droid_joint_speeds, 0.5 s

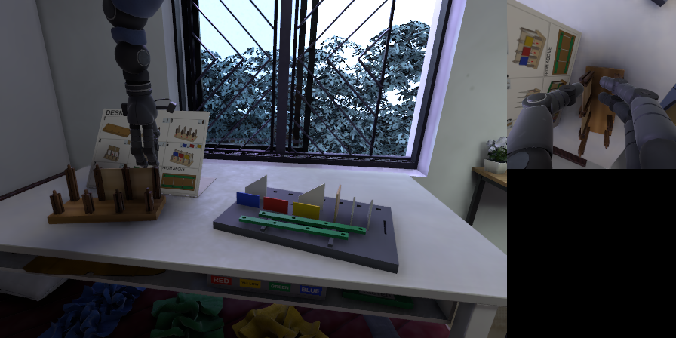R joints 110 30 -122 115 -57 -3 -34, 726 -98 162, 18 8 -98, -88 -43 -19, 26, tips 0 -25 176, 15 24 178, -15 24 178. Torso joints 727. Base. Camera 147 -626 367, 89 34 -31, 36 -93 1

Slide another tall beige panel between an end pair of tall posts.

[-0.05, -0.01, -0.01, -0.01, 0.02, -0.05, 0.00, 0.83, 0.000, 0.000, 0.000, 0.000, 0.000, 0.000, 0.000, 0.000, 0.000, 0.000, 0.000, 0.000, 0.000]
